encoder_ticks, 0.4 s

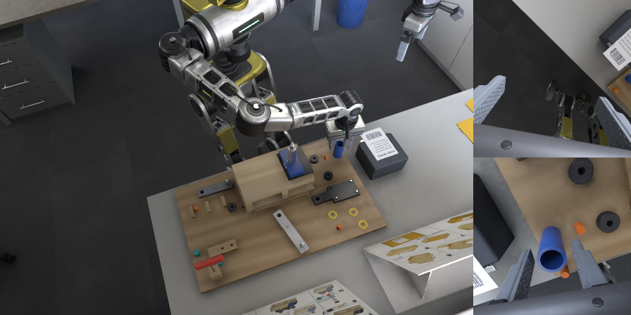R joints 77 -4 -97 64 -99 79 101, 453 78 81, 0 0 -100, -51 -86 0, 46. L joints 134 63 -128 97 108 -90 37, 431 363 310, 1 0 -100, 17 -99 0, 110. Torso joints 440. Base. Camera 833 -533 1109, -47 27 -84, 62 78 -10
2927,1998,945,2775,919,2951,3192,46,3571,2767,597,3152,3280,1020,2474,110,440,0,0,2048

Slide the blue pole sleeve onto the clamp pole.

2931,2000,948,2779,922,2955,3194,12,3571,2767,597,3152,3280,1020,2474,110,440,0,0,2048
